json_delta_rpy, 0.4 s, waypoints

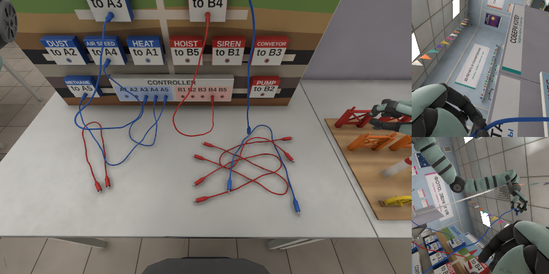R 414 -307 261, 53 68 -50, -4 61 79, 7, tips 15 26 90, 15 54 91, 5 36 62. L 544 -11 615, 65 -13 -75, -43 75 -50, 0, tips 14 -32 90, 17 -45 91, 5 -38 53. Base. Head 0 41. Camera 184 -1 507, 60 0 -80, 0 -100 0

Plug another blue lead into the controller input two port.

{"right": {"position": {"x": -0.6, "y": -0.9, "z": 0.0}, "thumb": {"thumb_x": 0.2, "thumb_y": 0.2, "thumb_z": 0.1}, "index": {"index_x": -0.1, "index_y": 0.1, "index_z": 0.1}, "middle": {"middle_x": 0.0, "middle_y": 0.5, "middle_z": 0.0}}, "left": {"position": {"x": -1.0, "y": 32.3, "z": 0.5}, "rotation": {"roll": 0.3, "pitch": 0.3, "yaw": 0.1}, "thumb": {"thumb_x": 1.5, "thumb_y": -6.5, "thumb_z": -2.5}, "index": {"index_x": 0.5, "index_y": 6.0, "index_z": -3.5}, "middle": {"middle_x": 0.0, "middle_y": 0.0, "middle_z": -0.1}}, "base": {"forward": 0.0, "left": 0.1, "turn_left": 0.0}, "head": {"pan": 0.2, "tilt": 0.0}}
